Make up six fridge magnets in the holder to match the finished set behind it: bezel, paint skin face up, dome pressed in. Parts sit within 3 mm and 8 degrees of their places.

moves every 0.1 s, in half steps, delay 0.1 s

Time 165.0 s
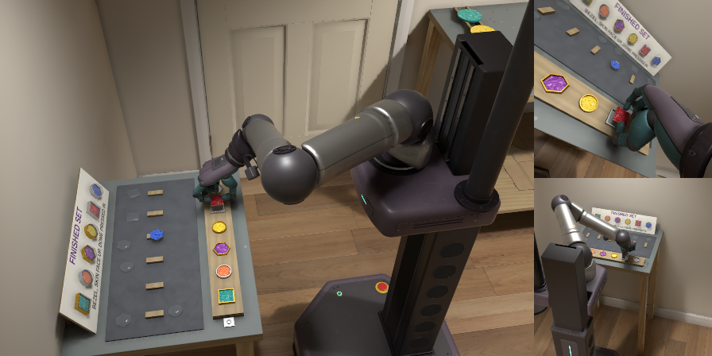C545 R466763493500600500401500487015t517526606i518567608m507544566r490541559l478541554e509672423

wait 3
R501512504494500501500
R501524504491500504500
R501528506491500504500
R503524504
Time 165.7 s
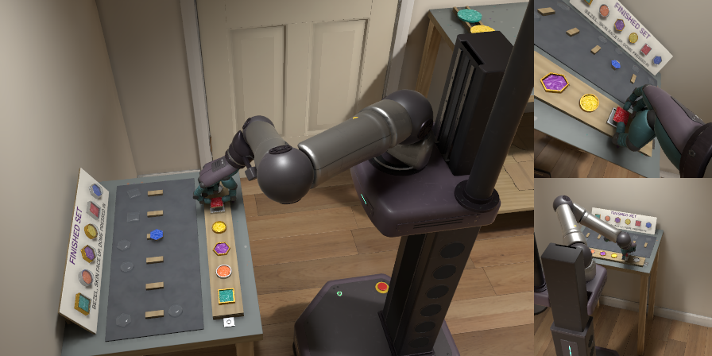C545 R466764493499600498401499487015t517526606i518567608m507544566r490541559l478541554e507673424

R502516502
R502510500
R500506502
hold
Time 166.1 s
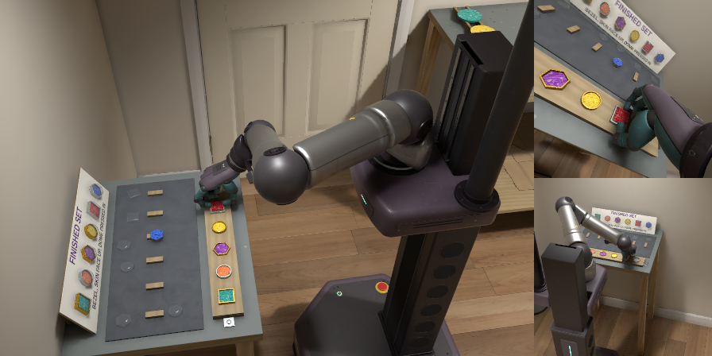C545 R466768493498600496401498487015t517526606i518567608m507544566r490541559l478541554e506676426

hold
hold
Rt500501500i500497499
Ri500499500
R502498502t500499500i500501500
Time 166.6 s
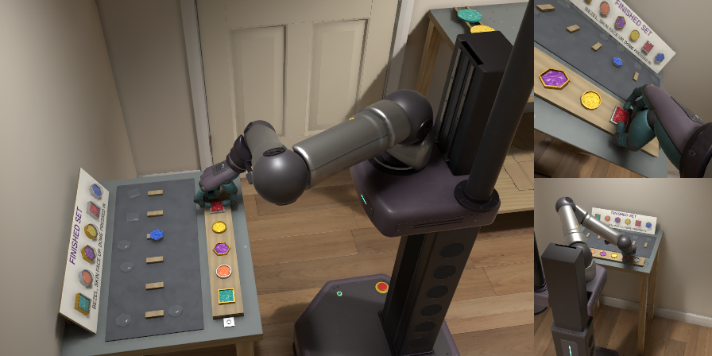C545 R466768493498600496401498487015t517526607i517567608m507544566r490541559l478541554e505676426

Rt500497500i500503500
hold
Ri500503500m500499503r500500502l500499502
R500496502m500499505l500499504
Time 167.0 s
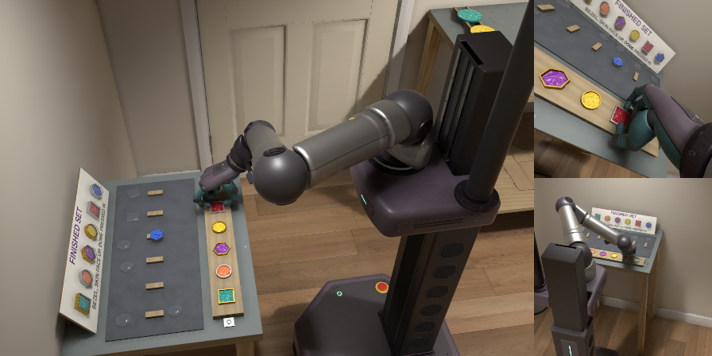C545 R466768493498600496401498487019t517523607i517570608m507544566r490541559l478541554e505676426

R500488502m500500506
R500478500m500500505r500500502l501499503
R486470492r500500502l501499502
R468468481r500500502
